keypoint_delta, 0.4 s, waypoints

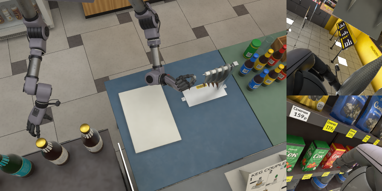R -504 1295 407, -2 98 -21, -43 -20 -88, 96, tips 15 -12 123, 26 105 124, 5 106 125, -16 106 122, -40 102 103. L 288 1079 604, 86 -43 27, -21 18 96, 7, tips 15 -30 124, 21 -59 126, 5 -44 63, -12 -42 56, -28 -39 51. Base. Camera 1340, 3 91 42, 100 -3 0

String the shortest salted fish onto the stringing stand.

R500500500t500500500 L524506507485470489482473502t502490498i499510496m500499499r500499500l500499500 B500500500
